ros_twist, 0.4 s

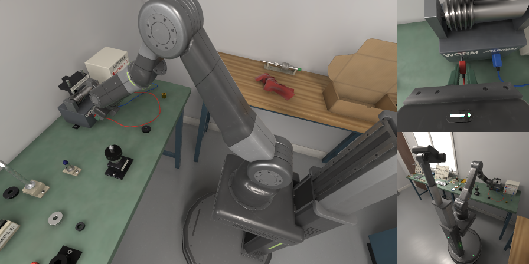R 733 -104 54, 59 1 -81, 1 -100 0, 15. Base. Camera 228 347 662, 10 -64 -76, -96 -27 10

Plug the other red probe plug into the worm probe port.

twist: {linear: {x: 0.024, y: 0.000, z: 0.001}, angular: {x: 0.00, y: 0.00, z: 0.00}}
gripper: {position: 0.000}
cmd_vel: {linear: {x: -0.001, y: 0.000}, angular: {z: -0.001}}
